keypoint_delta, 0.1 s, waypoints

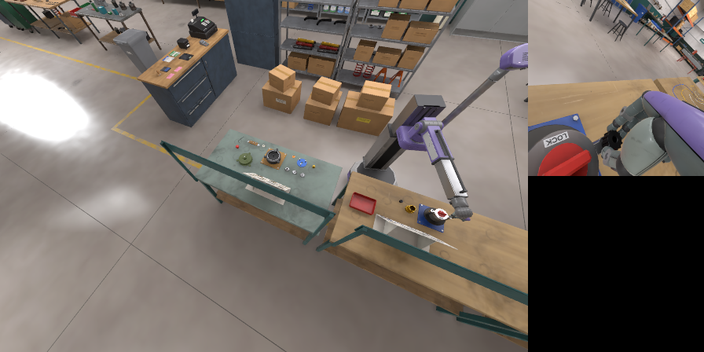R 1356 1483 371, -1 100 -1, 99 1 11, 19, tips 15 30 121, 23 64 123, 5 63 123, -8 29 65, -17 31 56. Base. Camera 1626, -8 88 47, 100 9 0

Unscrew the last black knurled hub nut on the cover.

R499498498505500484499500524t500499500i500501500m500501500r499500500l501500501 B500500500
